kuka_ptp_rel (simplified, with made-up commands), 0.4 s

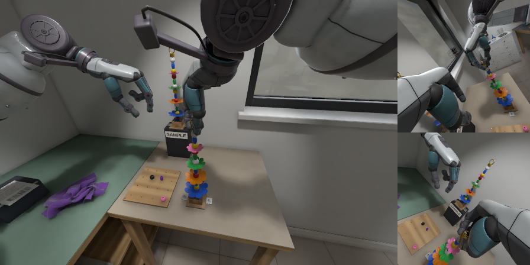R joints 150 32 -82 127 81 -83 77, 563 75 1113, 4 3 -100, 92 38 5, 2, tips 20 48 152, 35 74 154, 8 67 152. L joints 112 71 -48 111 122 -71 -28, 636 267 1122, 10 -27 -96, -33 90 -28, 13, tips 21 -34 153, 23 -82 155, 8 -54 93. Torso joints 296. Base. Head 10 30. Camera 263 15 1271, 85 15 -50, 17 -99 0

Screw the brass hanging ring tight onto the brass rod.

R: PTP_REL {A1 6.96, A2 -13.06, A3 -6.73, A4 -7.66, A5 9.81, A6 -23.13, A7 43.83}
R: GRIP(0.0)
R: SET_thumb({thumb_x 1.3, thumb_y -0.6, thumb_z -0.2})
R: SET_index({index_x -1.0, index_y -1.4, index_z -0.2})
R: SET_middle({middle_x 0.5, middle_y 1.3, middle_z 0.3})
L: PTP_REL {A1 0.02, A2 -0.12, A3 -0.06, A4 0.03, A5 -0.14, A6 0.01, A7 0.12}
L: GRIP(13.5)
